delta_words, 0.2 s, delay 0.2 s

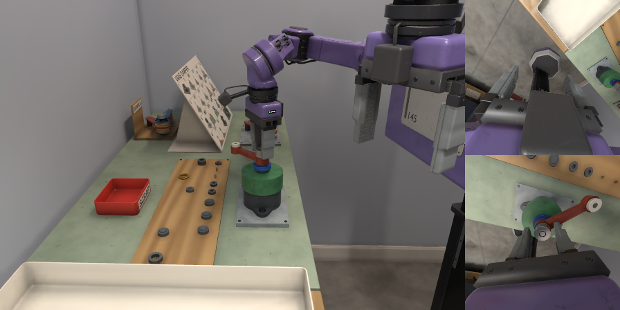R 62 350 818, 0 100 0, -37 0 93, 45. L 189 168 396, 0 100 0, -51 0 86, 94. Base. Camera 500, -1 41 91, 100 3 0

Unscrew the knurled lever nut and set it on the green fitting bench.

R right 0 cw 68 L right 0 B500500500
